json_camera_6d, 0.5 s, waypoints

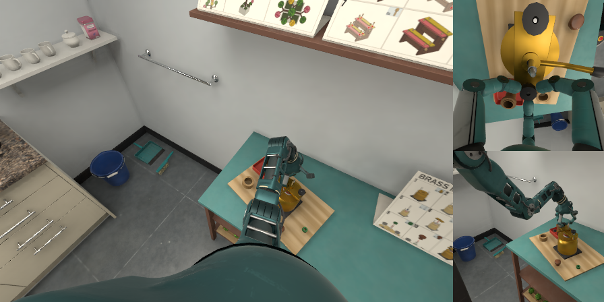R 249 116 862, 0 63 78, -97 18 -15, 29, tips 0 -22 135, 19 11 135, -20 12 136. Base. Camera 918, 0 -62 -78
{"arm": {"position": [0.249, 0.116, 0.862], "rotation": [0.235, 0.759, -0.608, -0.972, 0.180, -0.150], "gripper": 0.029, "thumb": [0.000, -0.022, 0.135], "index": [0.019, 0.011, 0.135], "middle": [-0.020, 0.012, 0.136]}, "base": [0.000, 0.000, 0.000]}

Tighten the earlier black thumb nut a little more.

{"arm": {"position": [0.250, 0.116, 0.862], "rotation": [0.749, 0.520, -0.411, -0.663, 0.586, -0.466], "gripper": 0.018, "thumb": [0.000, -0.018, 0.134], "index": [0.011, 0.006, 0.133], "middle": [-0.013, 0.007, 0.133]}, "base": [0.000, 0.000, 0.000]}
